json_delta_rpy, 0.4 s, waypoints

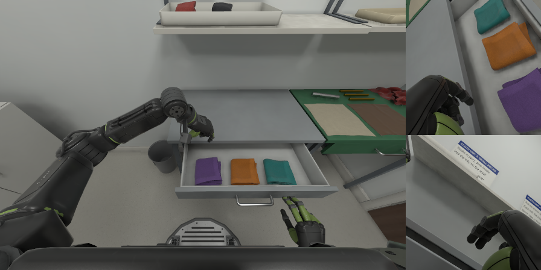R 207 -285 764, 90 4 -44, 44 1 90, 47, tips 15 18 124, 23 80 125, 6 79 125, -10 40 65, -22 39 59. L 434 13 843, 10 20 -97, -24 96 17, 48, tips 15 -4 125, 15 -90 126, 6 -43 74, -10 -40 66, -22 -39 60. Base. Head 0 50. Camera 98 -2 1279, 64 0 -76, 0 -100 0

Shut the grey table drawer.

{"right": {"position": {"x": -17.2, "y": 44.7, "z": -34.5}, "rotation": {"roll": -0.1, "pitch": 0.1, "yaw": -0.1}, "grip": 0.52, "thumb": {"thumb_x": 0.0, "thumb_y": -3.3, "thumb_z": 0.1}, "middle": {"middle_x": 0.0, "middle_y": -0.4, "middle_z": 0.0}, "ring": {"ring_x": -0.1, "ring_y": 0.0, "ring_z": 0.7}, "little": {"little_x": 0.9, "little_y": 0.0, "little_z": 1.1}}, "left": {"position": {"x": 2.4, "y": 33.6, "z": 8.4}, "rotation": {"roll": -7.7, "pitch": 1.8, "yaw": 6.4}, "grip": 0.59, "thumb": {"thumb_x": -0.1, "thumb_y": 6.4, "thumb_z": 0.0}, "index": {"index_x": 0.0, "index_y": -6.3, "index_z": 0.0}, "middle": {"middle_x": 0.0, "middle_y": 0.0, "middle_z": 0.1}, "ring": {"ring_x": 0.0, "ring_y": -0.3, "ring_z": -0.1}, "little": {"little_x": 0.7, "little_y": -0.2, "little_z": -0.5}}, "base": {"forward": 0.0, "left": 0.2, "turn_left": 0.0}, "head": {"pan": 0.0, "tilt": -0.2}}
